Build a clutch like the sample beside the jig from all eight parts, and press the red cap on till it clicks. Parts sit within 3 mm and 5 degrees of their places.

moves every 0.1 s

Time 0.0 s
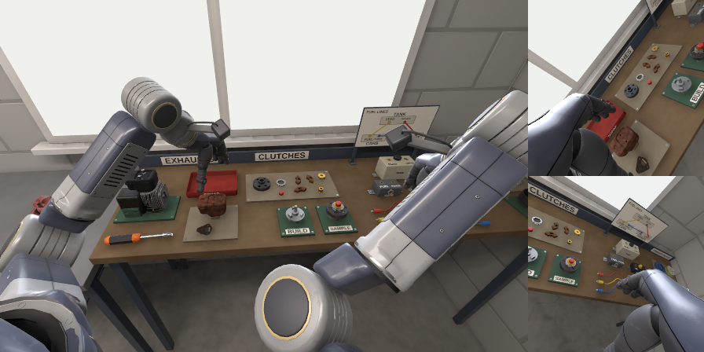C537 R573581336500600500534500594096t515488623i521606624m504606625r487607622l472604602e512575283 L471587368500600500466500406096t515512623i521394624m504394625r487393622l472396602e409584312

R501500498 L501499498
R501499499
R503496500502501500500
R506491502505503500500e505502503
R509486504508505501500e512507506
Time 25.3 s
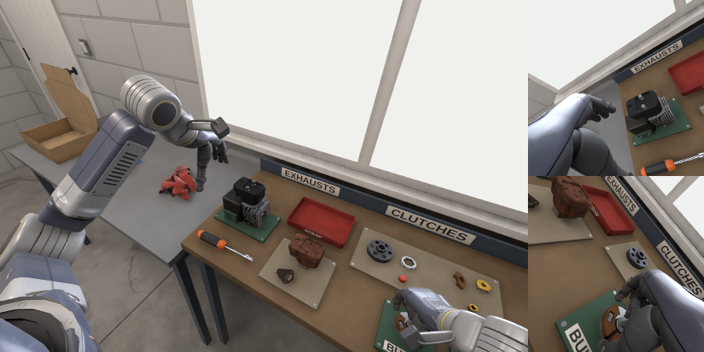C537 R576643307498600502503498600040t515509624i515583625m506544573r491541564l478539558e628569224 L470586368500600500466500406096t515512623i521394624m504394625r487393622l472396602e409584313

R500498499
R500490499r500499501
R501482500e501481503
R507476503500502500500
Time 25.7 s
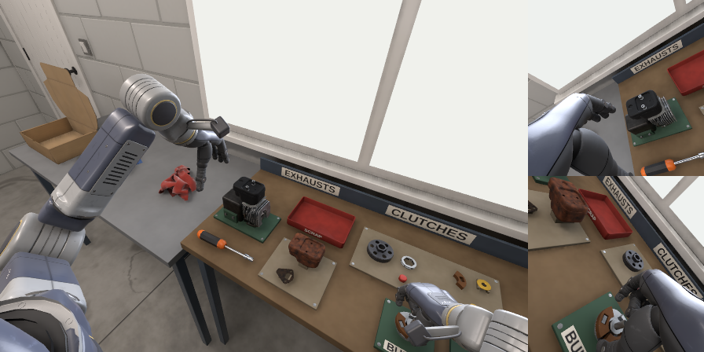C537 R576637307498600502504498600040t515509624i515584625m506544574r490540566l478539559e629565224 L470585368500600500466500406096t515512623i521394624m504394625r487393622l472396602e409583313

R516475508499504500500
R530482516499505500500
R542490523500505500500e498479503
R548496526500505500500
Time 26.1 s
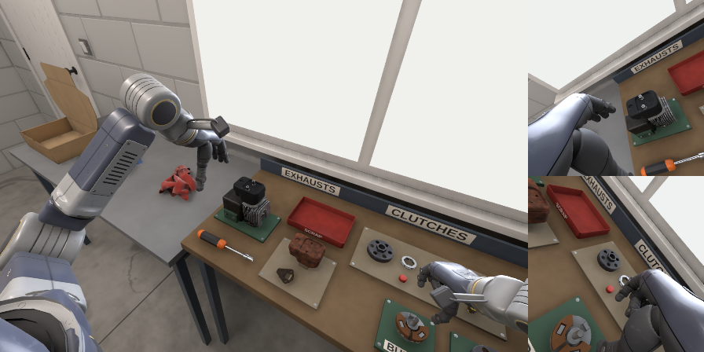C537 R589631314498600501510499599040t515509624i515584625m506544574r490540566l478539559e628554224 L470585368500600500466500406096t515512623i521394624m504394625r487393622l472396602e409583313

R548499527500505499500
R547502526500506499500
R547503526500506499500
R547506525500505499500e499507516
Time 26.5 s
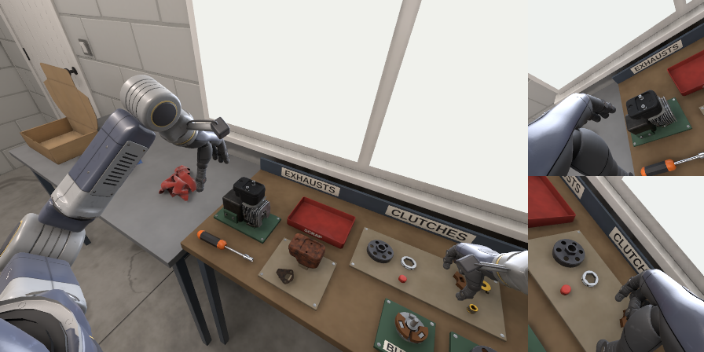C537 R612632327499600500519500598040t515509624i515584625m506544574r490540566l478539559e628554229 L470586368500600500466500406096t515512623i521394624m504394625r487393622l472396602e409584313

R544509524500505499500e499511517
R537512520500505499500e498513519
R529515515500505499500
R518515509
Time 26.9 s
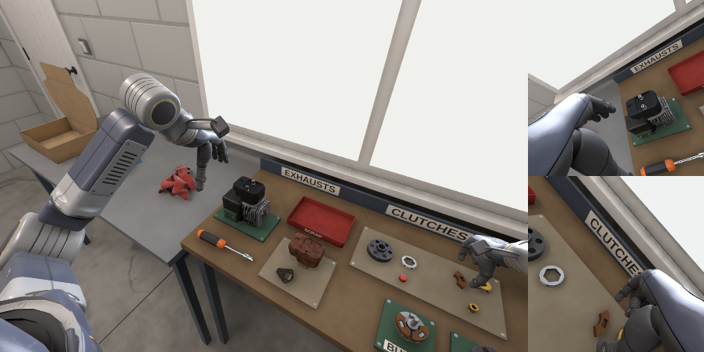C537 R627638335499600500526501597040t515509624i515584625m506544574r490540566l478539559e627559236 L470585368500600500466500406096t515512623i521394624m504394625r487393622l472396602e408583313

R507513504500502499500
R502508500
hold
hold
hold
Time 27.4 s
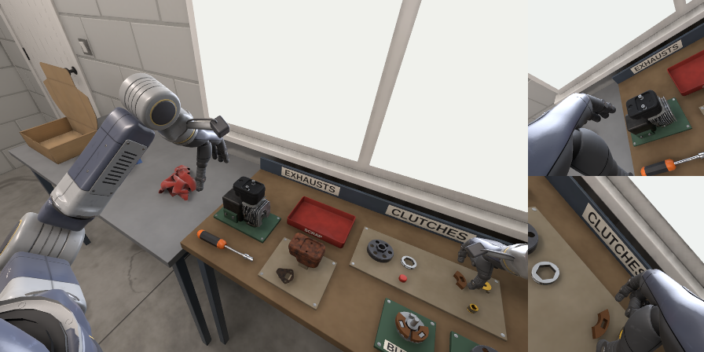C537 R629641336500600499527501596040t515509624i515584625m506544574r490540566l478539559e627561238 L470585368500600500466500406096t515512623i521394624m504394625r487393622l472396602e409583313

R499505498
R499511497501501500500
R499514498
R499513499
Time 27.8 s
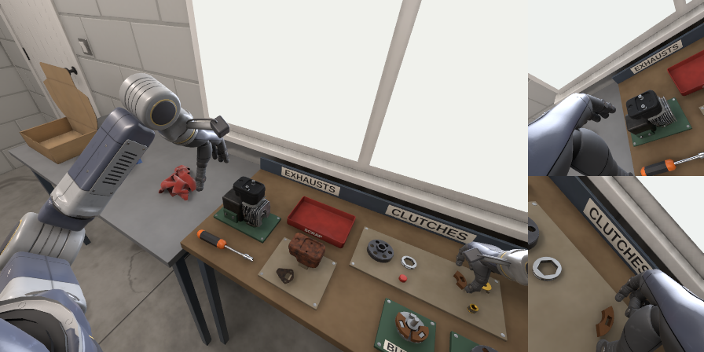C537 R629644336500600500528500596040t515509624i515584625m506544574r490540566l478539559e627564237 L470585368500600500466500406096t515512623i521394624m504394625r487393622l472396602e409583313

R499510499
R499506499
R499503499
hold
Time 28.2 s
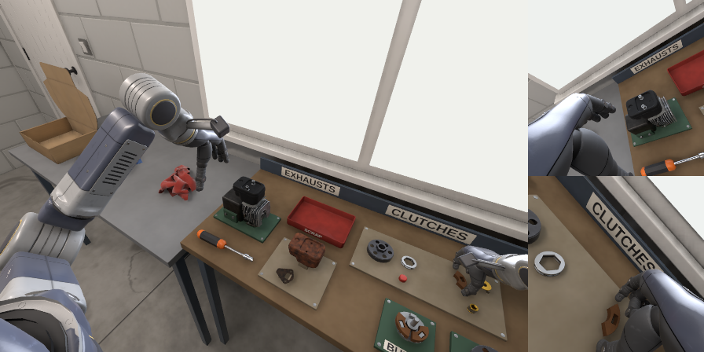C537 R628649336500600500528500596040t515509624i515584625m506544574r490540566l478539559e627566238 L470585368500600500466500406096t515512623i521394624m504394625r487393622l472396602e409583313

hold
hold
Rt500505500i500494500
hold
Rt500505500
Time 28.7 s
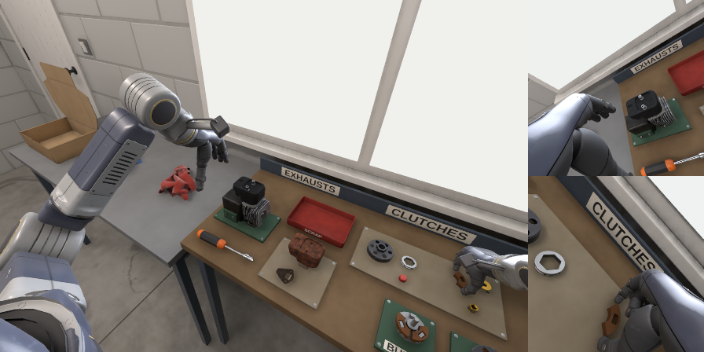C537 R628649336500600500528500596035t515512624i515579625m506544574r490540566l478539559e627566238 L470585368500600500466500406096t515512623i521394624m504394625r487393622l472396602e409583313

Rt500504500i500495500
Rt500504500i500495500
Rt500499500i501500500
Rt501503500i501497500m500500499r500500499l501500499
Rt500503500m500500498r500501498l501500498
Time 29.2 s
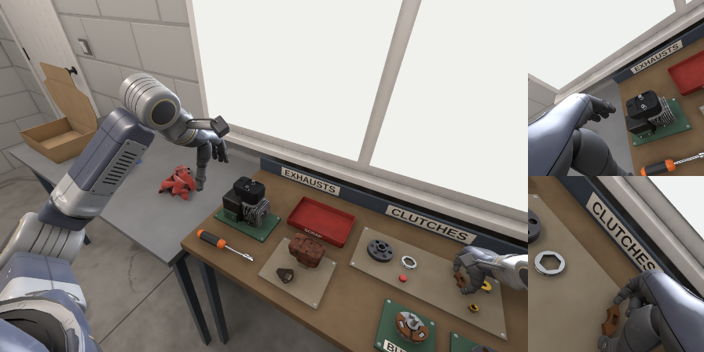C537 R628649336500600500528500596032t515514624i515577625m506544574r490540565l479539559e627566238 L470585368500600500466500406096t515512623i521394624m504394625r487393622l472396602e409583313

R500496499t500504500m500500497l500500497e499495504
R500490499t500504500i500496500m500500497r500500498e500492501
R497482498500496500500r500500498e501491497 Le501500502
R492474495500490500500
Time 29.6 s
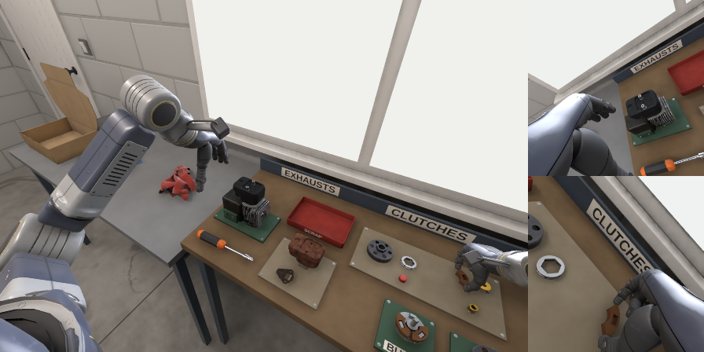C537 R628644335500600500524500597031t515515624i515576626m506544570r490540563l478539556e627564237 L470586368500600500466500406096t515512623i521394624m504394625r487393622l472396602e408584312

R483468490500482500500m500500499
R471471482500475500500
R461476477500470500500
R455483474500468500500e502507480
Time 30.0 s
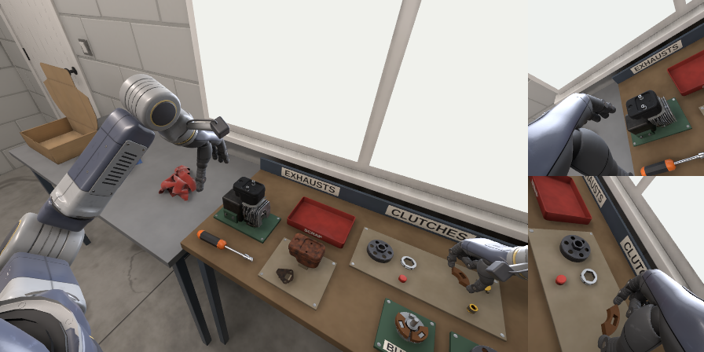C537 R614632328501600500485500599031t515515624i515576626m506544569r490541562l478539556e628562228 L470586368500600500466500406096t515512623i521394624m504394625r487393622l472396602e408583313

R452489473499467501500e501510484
R452493472499467501500e500513490
R452498472500466501500e499515496
R452502473500466500500
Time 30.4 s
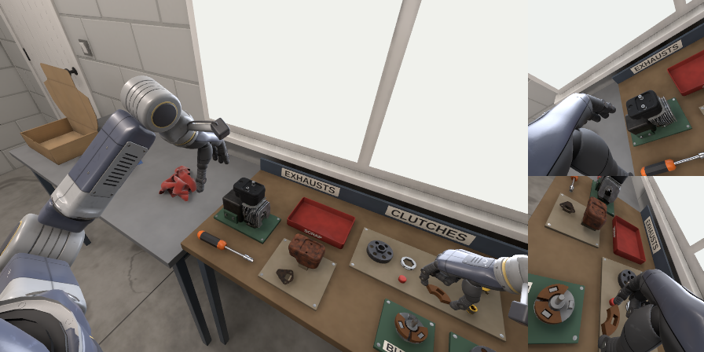C537 R593631316500600501439500579031t515515624i515576626m506544569r490541562l478539556e628567222 L470586368500600500466500406096t515512623i521394624m504394625r487393622l472396602e408584312

R459508477499468500500
R472515483499473501500
R484519490500482501500e498515509
R494519496500492500500
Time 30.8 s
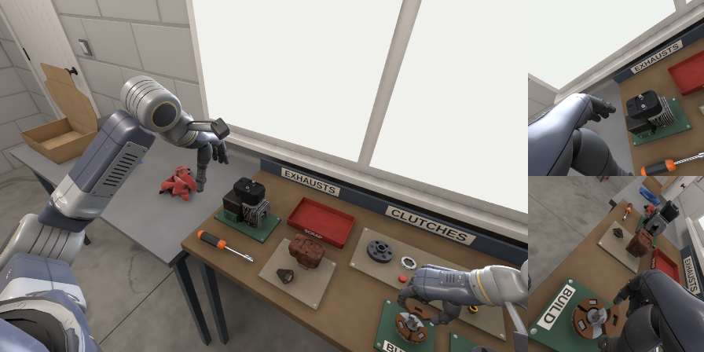C537 R583637310500600500416500554031t515515624i515576626m506544569r490541562l478539556e628574225 L470586368500600500466500406096t515512623i521394624m504394625r487393622l472396602e408583312

R499513499
R500506499
hold
hold
R499499499
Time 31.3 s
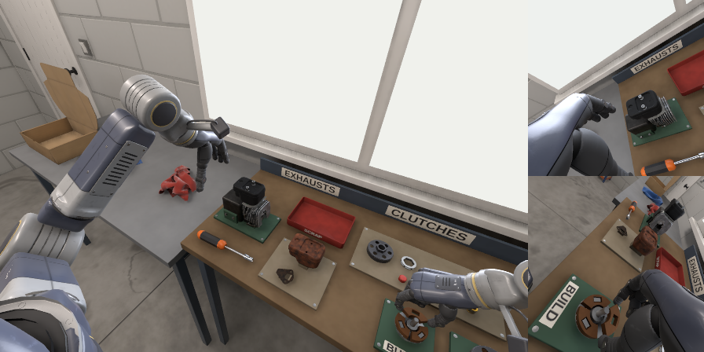C537 R583639310500600500416500554031t515515624i515576626m506544569r490541562l478539556e627576226 L470586368500600500466500406096t515512623i521394624m504394625r487393622l472396602e408583313

R499500499501500500500
R500501499503501501500
R500502499503502501500
R500502499
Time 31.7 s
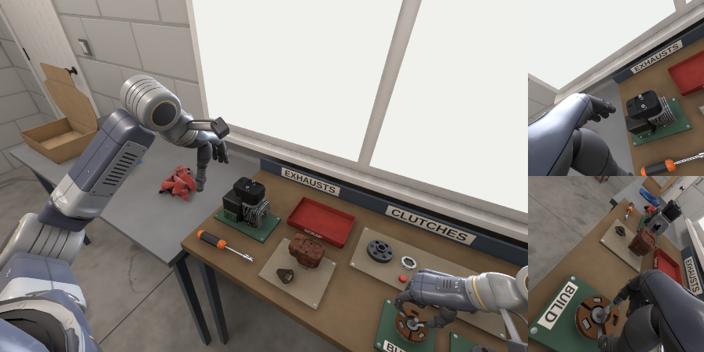C537 R582640310499600503416498555031t515515624i515576626m506544569r490541562l478539556e627577224 L470586368500600500466500406096t515512623i521394624m504394625r487393622l472396602e408584313

R500505499
R500508499
R500507499
hold
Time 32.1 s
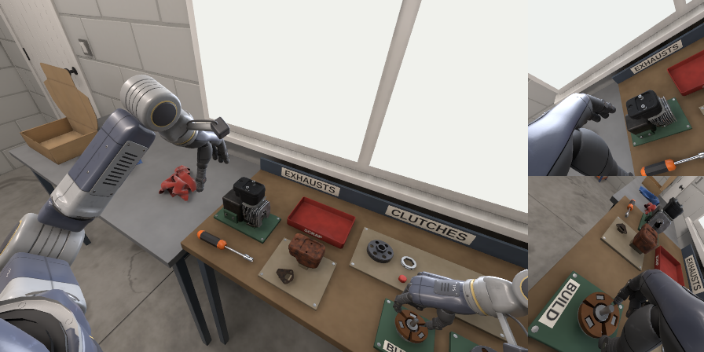C537 R583643310499600503417498555031t514514624i515576626m506544569r490541562l478539556e627579224 L470586368500600500466500406096t515512623i521394624m504394625r487393622l472396602e408583313

R499500499t502504500l501501499
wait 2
Rt502503500i500498500r500500499
Rt502497501i500506501m500500501
Rt502490501i500515501m500500502r500500501l500500501
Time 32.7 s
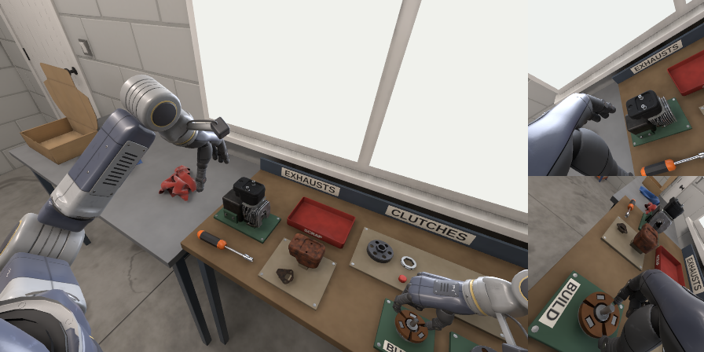C537 R583643310499600503417498555032t515514625i515577626m506544569r490541561l479540555e627579224 L470586368500600500466500406096t515512623i521394624m504394625r487393622l472396602e408584313

Rt501480500i500525499m500500504r500500502l500500502
Rt500479498i500523497m500500504
Rt499485498r500500502l500500502
Rt499492498r500500502
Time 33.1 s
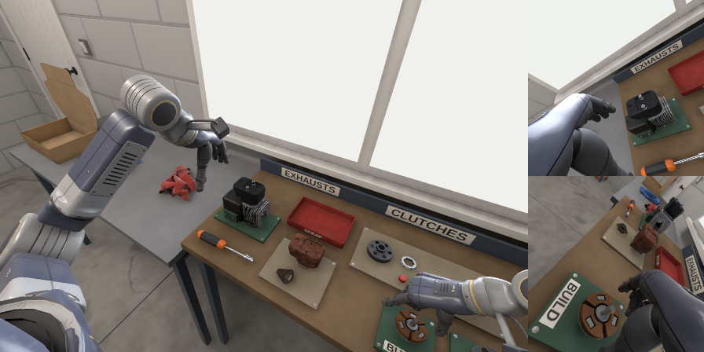C537 R582643310499600503417498555068t515492624i515604624m506544574r490541564l479540557e627579224 L470586368500600500466500406096t515512623i521394624m504394625r487393622l472396602e408583313

hold
Rr500500502l500499501
R500495499t500512501i500492502l500499501
R500487499t500516500i500489502
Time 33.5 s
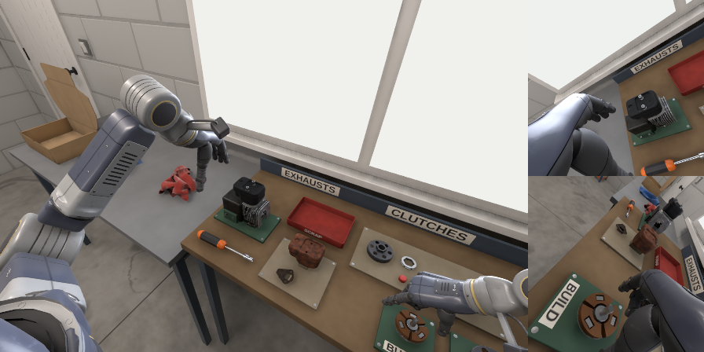C537 R583641310499600503417498555063t515495624i515601625m506544574r491541566l479539559e627579223 L470586368500600500466500406096t515512623i521394624m504394625r487393622l472396602e408583313

R504479500500501500500t500515497i500488501
R510474501500503500500t500511492i500489495e503484498
R523477503500506500500t501512484i500490490e503484495
R538486506499509500500i501488483
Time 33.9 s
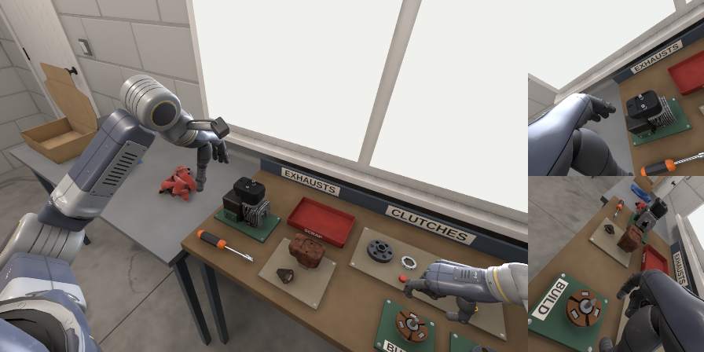C537 R590632312499600503420498561036t516513613i515584619m506544574r491541566l479539559e628573222 L470586368500600500466500406096t515512623i521394624m504394625r487393622l472396602e409583313

R549496508499511500500t501511490i501489486
R552502509499510500500t500510496i501490492e500501502
R550508509499510500500t500505499i500501500
R548512509499510499500t500503499i501496499m500500499r500500499
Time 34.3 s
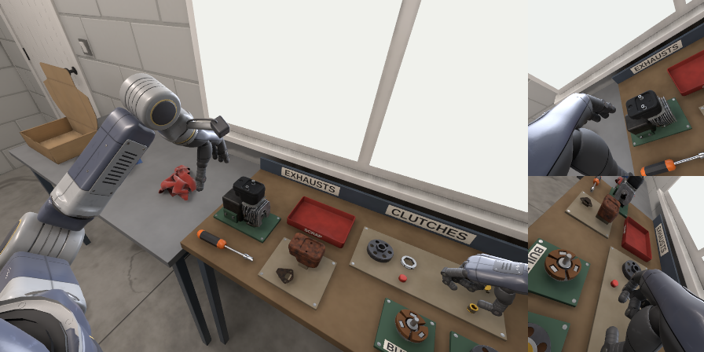C537 R610633315499600501430499571022t516522607i516574608m506544574r491541566l478539559e628573222 L470585368500600500466500406096t515512623i521394624m504394625r487393622l472396602e408583313

R540517507499509499500t500499500i500496500m500499500r499500500
R530522505499507500500t501501500i501494499m500500501e498508511
R519522503500505499500i500496500m500500501e498508509
R508518500500503499500t500502499i500497499
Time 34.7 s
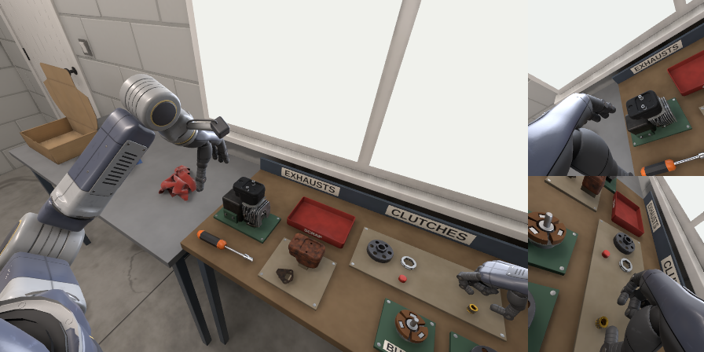C537 R624643318500600500438500579019t517523606i517569608m506544575r490540566l478539559e627578225 L470586368500600500466500406096t515512623i521394624m504394625r487393622l472396602e408583313

R501512499t500508498i501492497m500500497r500500498l501500498
Rt499500500i500498500m500500499r501500500l501500500
Rt501505499i501495499m500500498r500500498l500500499
Rt500498501i499504502m500500502r500500501l500500501
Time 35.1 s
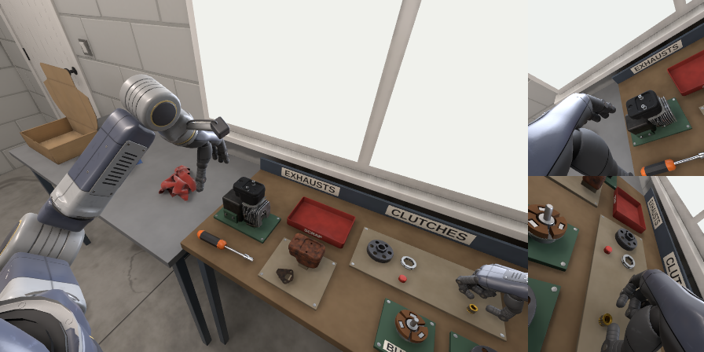C537 R624645318500600500439500579013t517526606i518565607m506543573r490540565l479539559e626580225 L470586368500600500466500406096t515512623i521394624m504394625r487393622l472396602e408583313

Rl500500501
R500502499t500497501
R500508499
R500513499
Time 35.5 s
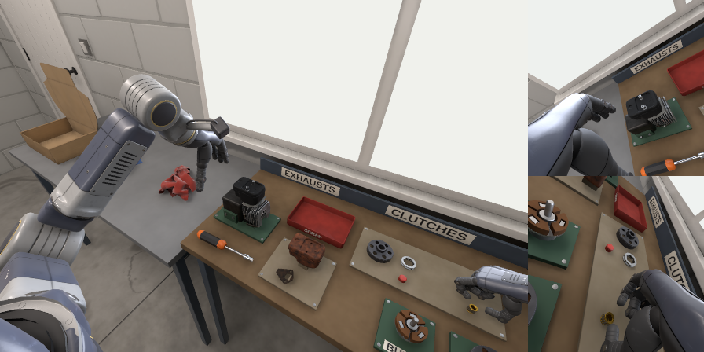C537 R625648318500600500439500579016t517525606i517569608m506543575r490540566l479539559e626581226 L470586368500600500466500406096t515512623i521394624m504394625r487393622l472396602e408583313

R500514499
R500512499
R499508499
R499504499
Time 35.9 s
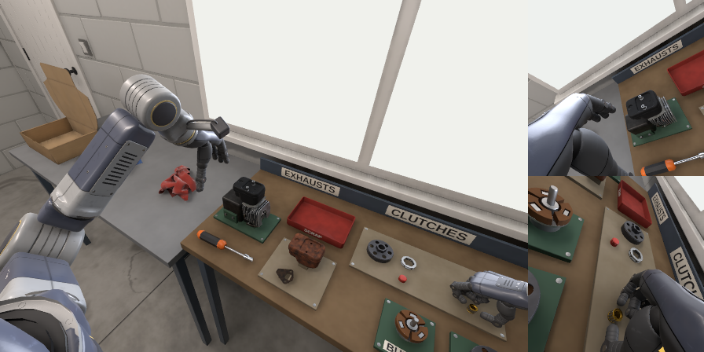C537 R625652318500600500439500579016t517525606i517569608m506543575r490540566l479539559e625584226 L470586368500600500466500406096t515512623i521394624m504394625r487393622l472396602e408583313

hold
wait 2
Rt501505500i501495500
hold
Rt500504500i501495500
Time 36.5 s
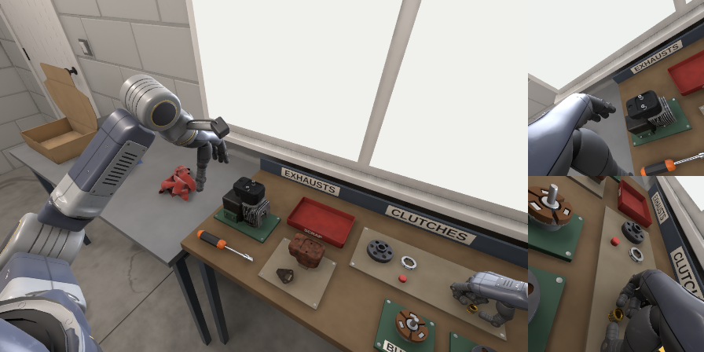C537 R625653318500600500439500579011t518528606i518565608m506543575r490540566l479539559e625584226 L470586368500600500466500406096t515512623i521394624m504394625r487393622l472396602e408583313

Rt500502500i501495500
Ri500495500
Rt500502500i500495500
Rt500503500i500495500
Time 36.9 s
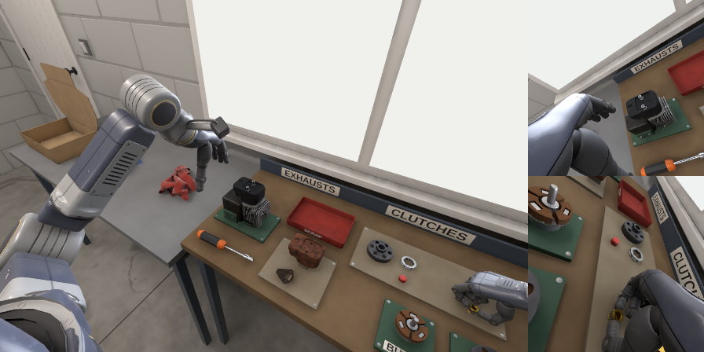C537 R625653318500600500439500579007t518530607i518561608m506543575r490540566l479539559e625584226 L470586368500600500466500406096t515512623i521394624m504394625r487393622l472396602e408583313

Rt500500499i500499499
Rt500502498i501497497m500500498r500500498l500500499
Rt500503498i501497497m500500497r500500497l501500497
R500497499t501504499i501496499m500500497
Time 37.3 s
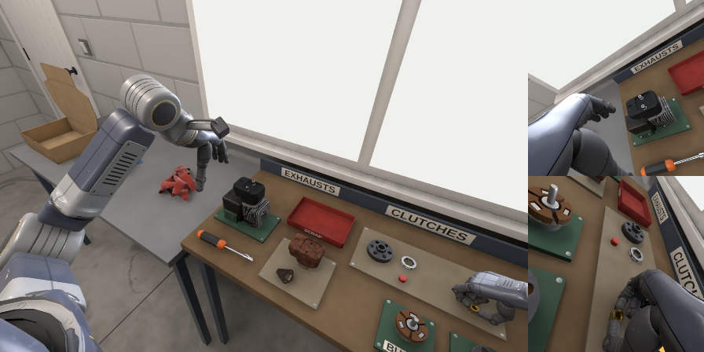C537 R625653318500600500439500579005t518531606i518559607m506544573r490540564l479539558e625584226 L470586368500600500466500406096t515512623i521394624m504394625r487393622l472396602e408583313

R499490499t500503499m500500497r500500497l501501497
R497481499500503500500i500495498m500500497r500500497l500500498e504486497
R493473498500508500500m500500497l500500498
R484468495500515500500m500500497r500500497l500500498
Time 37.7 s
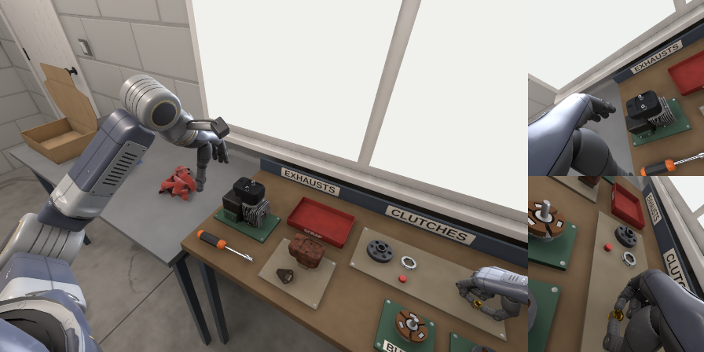C537 R624647318500600500442500581005t518532606i518559608m506544570r490540561l479540555e627579223 L470586368500600500466500406096t515512623i521394624m504394625r487393622l472396602e408583312

R471468491500522500500
R463474489500524500500m500500497r500501498l500501498e505454480
R464483490501522500500e503449492
R466490491500519501500e499456503
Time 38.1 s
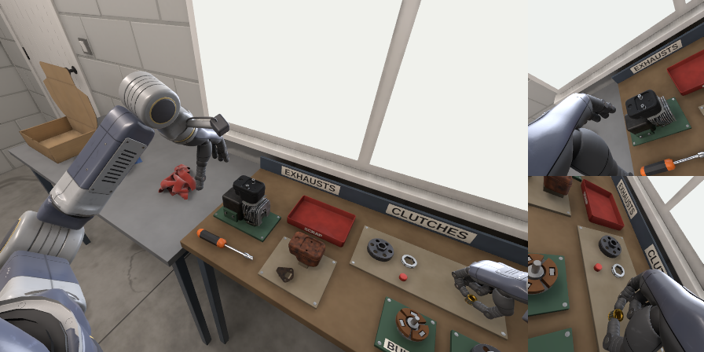C537 R610634314501600500473501596005t518532606i518559608m506544566r490541559l478540553e628560216 L470585368500600500466500406096t515512623i521394624m504394625r487393622l472396602e409583313

R467493491500518501500m500501499r500501499l500501499e498469506
R467497490500518501500e499492504
R468497491500518501500e502515500
R469498491500518501500e503532502
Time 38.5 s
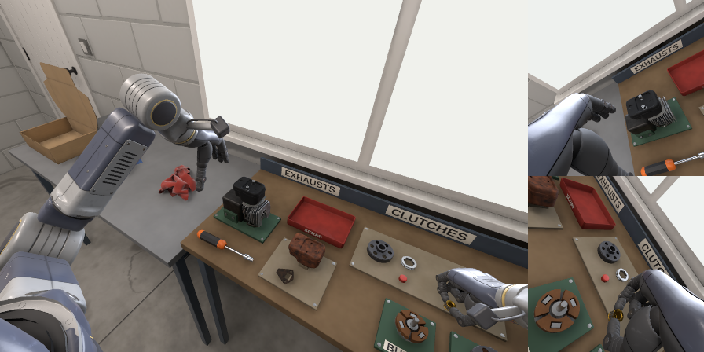C537 R598632310500600500496501600005t518532606i518559608m506544565r490542558l478541552e628556216 L470586368500600500466500406096t515512623i521394624m504394625r487393622l472396602e409583313

R469500491500521500500e501538511
R467503491500523500500e499535524
R474507493501521500500e497529527
R485509497501516499500
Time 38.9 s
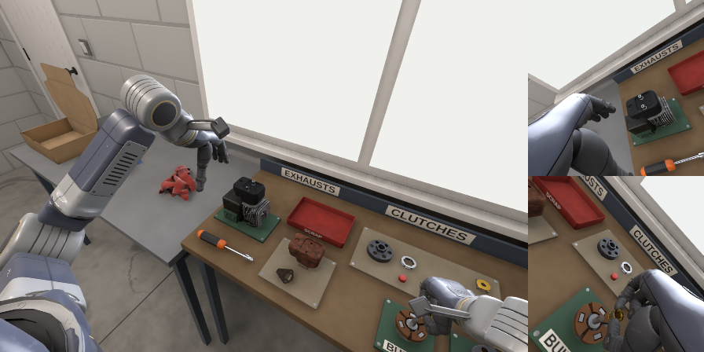C537 R583634307500600500530500595005t518532606i518559608m506545565r490542558l478541552e628571223 L470586368500600500466500406096t515512623i521394624m504394625r487393622l472396602e409583313

R493508498500509500500
hold
R500500498500501500500
hold
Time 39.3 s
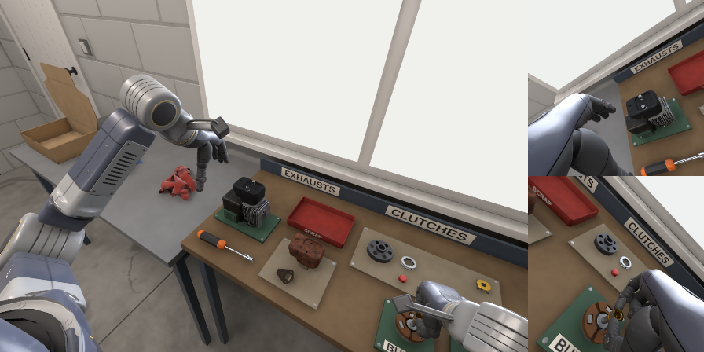C537 R581636306500600500538500592005t518532606i518559608m506545565r490542558l478541552e627575226 L470586368500600500466500406096t515512623i521394624m504394625r487393622l472396602e408583313

hold
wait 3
R500500499
R500501499
hold
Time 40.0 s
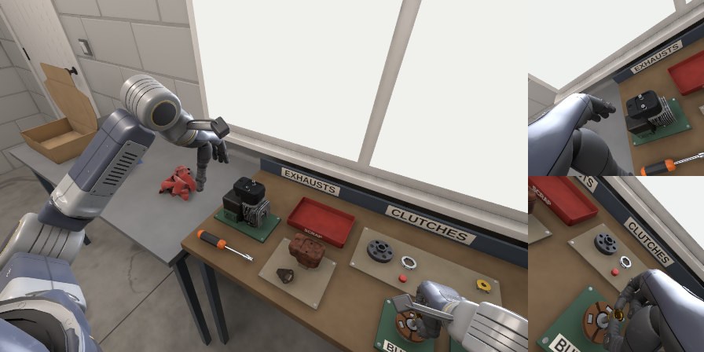C537 R581636306500600500538500592005t518532606i518559608m506545565r490542558l478541552e628575226 L470586368500600500466500406096t515512623i521394624m504394625r487393622l472396602e409583313

hold
R500500499500500497500
R500501500499500495500
R499502500
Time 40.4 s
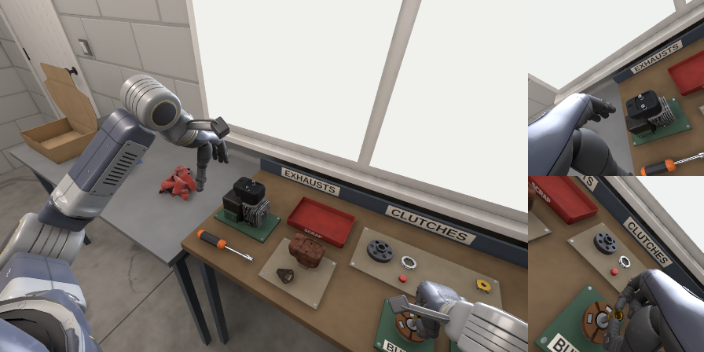C537 R581637306503600500538499592005t518532606i518559608m506545565r490542558l478541552e627575229 L470586368500600500466500406096t515512623i521394624m504394625r487393622l472396602e409583313

R499503499500500499500
R500504499
R500503499
hold
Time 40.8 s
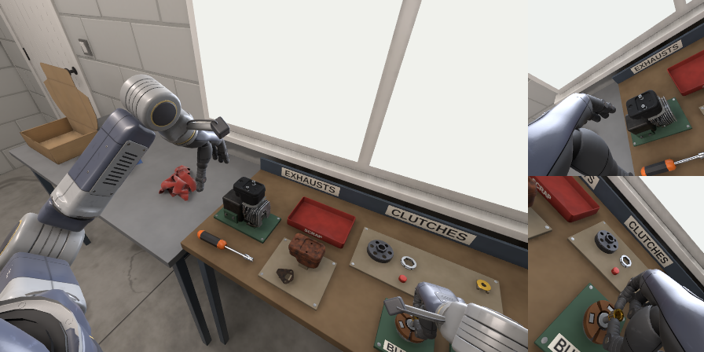C537 R581638307504600500538499592005t518532606i518560608m506545565r490542558l478541552e627576229 L470586368500600500466500406096t515512623i521394624m504394625r487393622l472396602e409583313

R500501499
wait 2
Rt500508496i502489495m500500501l501500501
Rt501516491i504482489r500500501
R500504499t503523486i506476483m500500499r500501500
R500507499t503523485r499501499l500500499
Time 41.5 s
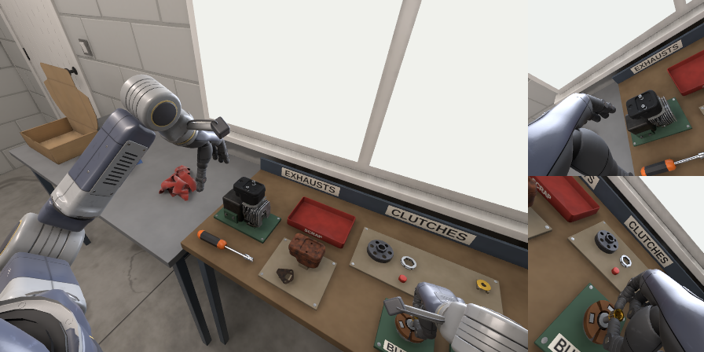C537 R581638307504600500538499592005t518532606i518559608m506545565r490542558l479541553e627576229 L470586368500600500466500406096t515512623i521394624m504394625r487393622l472396602e409583313

R500508499t503525484i506475482m500500498
R500509499r500501498
R500511499
R500512499
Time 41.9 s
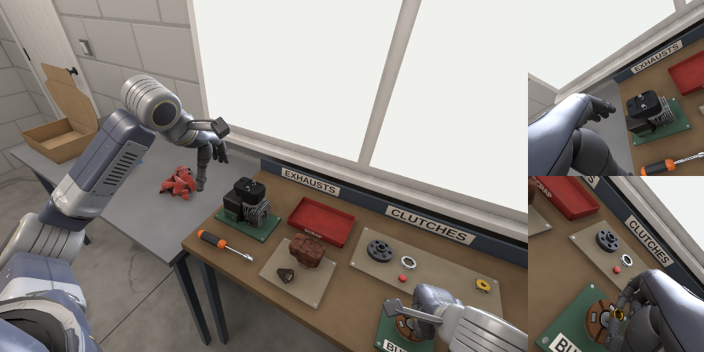C537 R581640307505600500538498592005t517533606i518560608m506545563r490543557l478541552e627578230 L470586368500600500466500406096t515512623i521394624m504394625r487393622l472396602e409584313

R500510499
hold
hold
R501504499499500502500t502519489i504480488
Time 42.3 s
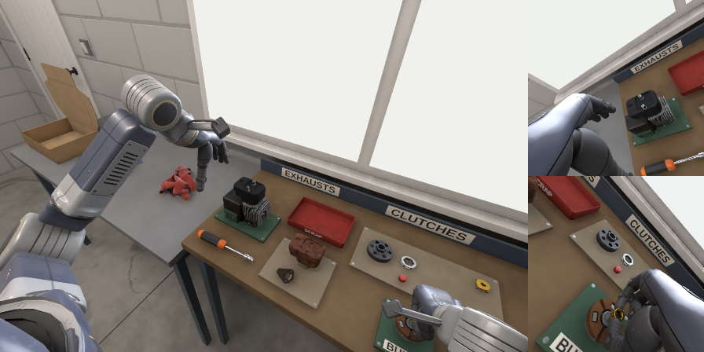C537 R581641307505600500538498592005t517533606i518560608m506545563r490543556l478541551e627578230 L471586369500600500466500406096t515512623i521394624m504394625r487393622l472396602e409584313

R501500499500500504500t501507497i502492497e501496494
R501496499500500503500t500499500i500501500
R500493498t499498500i499502500
R500491498t499497500i499503500
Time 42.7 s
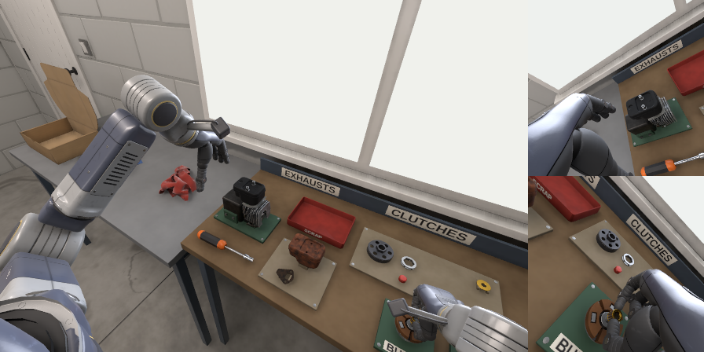C537 R581640306501600500538500592007t518531607i518561609m506545563r490543556l478541551e627576227 L470586368500600500466500406096t515512623i521394624m504394625r487393622l472396602e408584313

R500491498
R500494498t500500499i500503499m500500502r500499502l500499502
Ri500502499m500499506r500498503
Rm500498507r500497505l501498505
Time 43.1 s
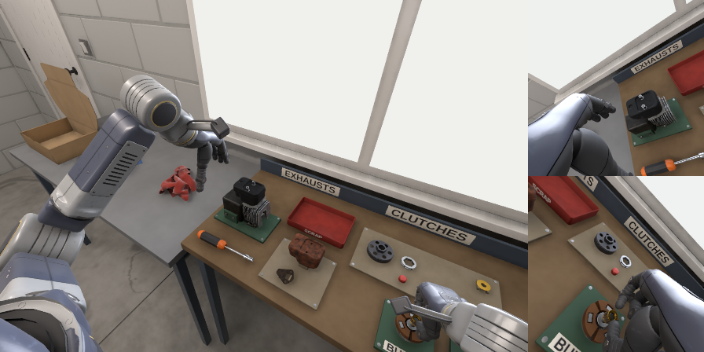C537 R581637306501600500538500592009t517530606i518564608m506544566r490542558l478540553e628575227 L470586368500600500466500406096t515512623i521394624m504394625r487393622l472396602e409584313

Rm500499507r500499506l500500504
Rt500504500i500496500m500500506r500499507l501499506
Rt501506498i501494498m500501503r500500503l500500503
Rt500502500i500497500m500501502r500500502l501499502
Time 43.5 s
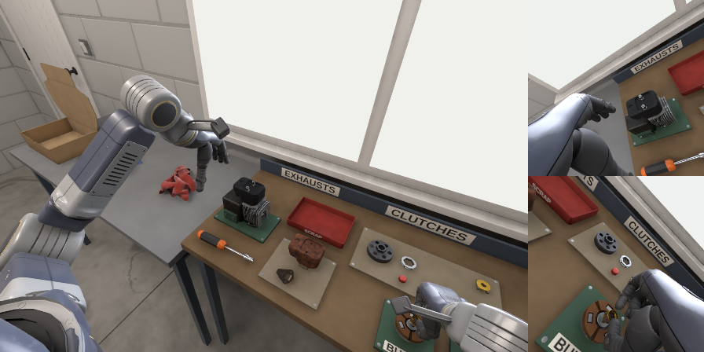C537 R581637306501600500538500592004t517533606i518561607m507543574r490540565l479539559e627575227 L470586368500600500466500406096t515512623i521394624m504394625r487393622l472396602e409584313

Rt501506497i501494497m500500499r500500499
Rt502514493i503487492m500500497r500500497l500500498
Rt500499500i500499500m500500501r500500501l500500501
R500500499t499495504i499505504l500500501
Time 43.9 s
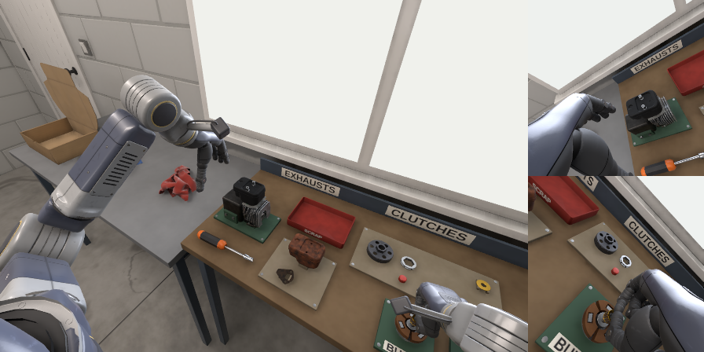C537 R581637306501600500538500592000t518541602i520553603m507543572r490540564l479539558e627575227 L470586368500600500466500406096t515512623i521394624m504394625r487393622l472396602e409584313

R500502499
R500504499
R500506498
R500507498t500499500
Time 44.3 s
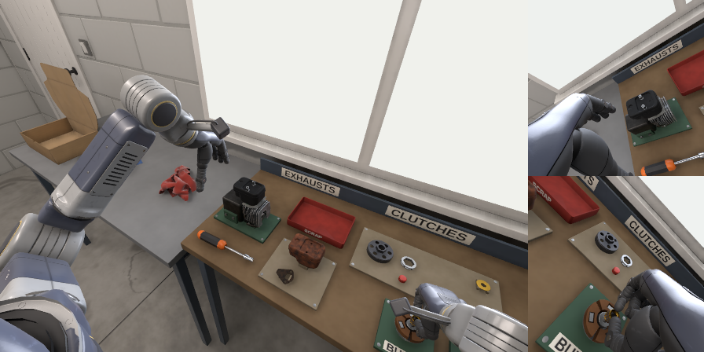C537 R581638306501600500538499592001t517535606i519559607m507543575r490540566l479539560e627576226 L470586368500600500466500406096t515512623i521394624m504394625r487393622l472396602e409584313

R500509497i499501501
R501511497
R501514497i499502502
R501515497t501498503i499502503
